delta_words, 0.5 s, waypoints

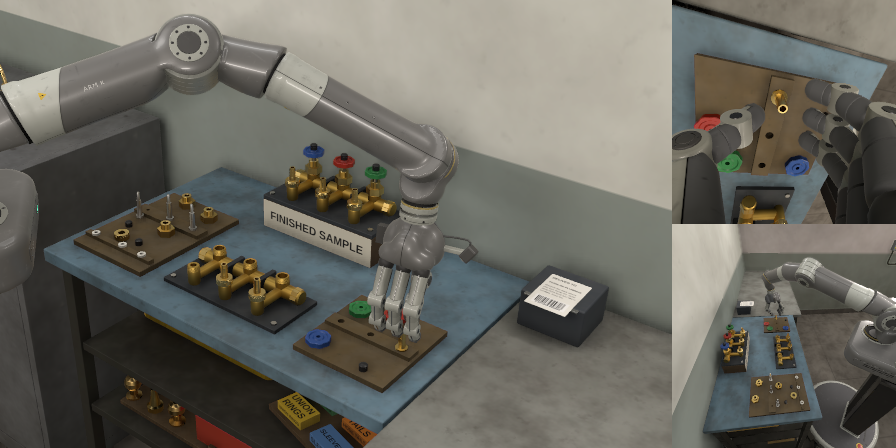R 132 837 1223, -7 99 -14, -43 -16 -89, 38, tips 0 -32 176, 30 29 178, 0 29 178, -30 28 178. Base. Camera 917, 1 48 88, 100 -2 0

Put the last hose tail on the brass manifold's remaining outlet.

R down 28 away 1 close 29t500515500i500484500m500485500r500485500 B500500499
